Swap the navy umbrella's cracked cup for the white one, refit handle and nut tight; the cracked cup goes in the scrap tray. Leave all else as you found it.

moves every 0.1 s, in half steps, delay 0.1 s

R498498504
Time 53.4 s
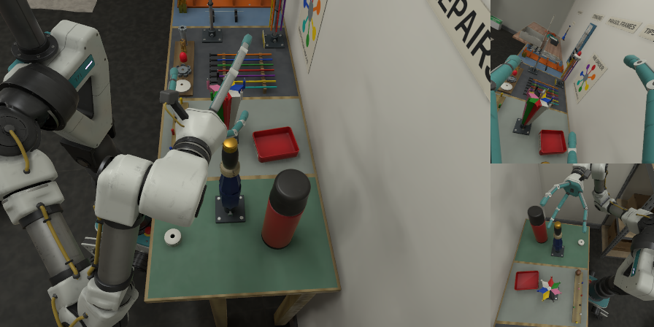C557 R494613381517516597599496483175t500404700i583548700m417548700e436675282

B497502500
B491508500
B482517499
B473526499
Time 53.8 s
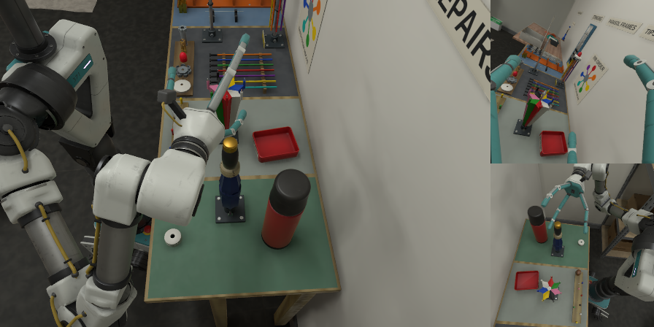C557 R491613383517516597599496483175t500404700i583548700m417548700e434675287

B465533499
B459538499
B455541499
B453542498
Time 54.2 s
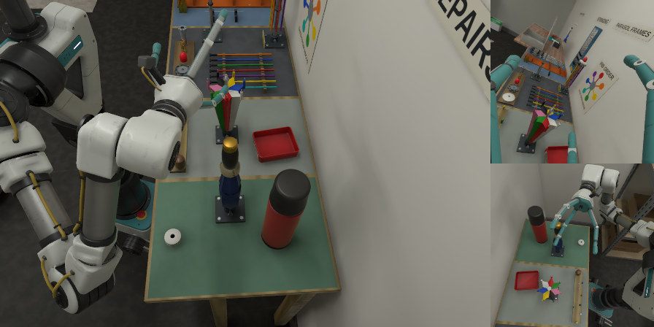C557 R480613406517517597598496483175t500404700i583548700m417548700e422675307

B452542498
B454540499
B458537499
B464533499
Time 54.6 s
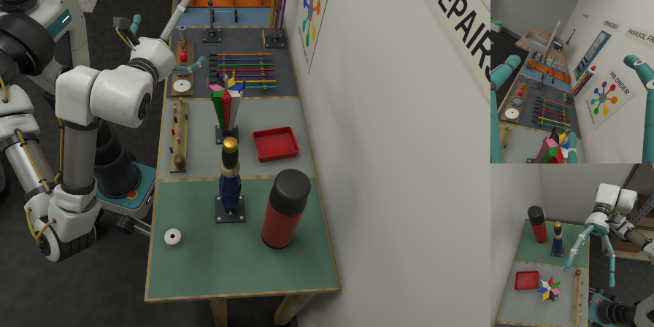C557 R465613428518517597598496482175t500404700i583548700m417548700e407675330

B471527499
B479519499
B488511499
hold
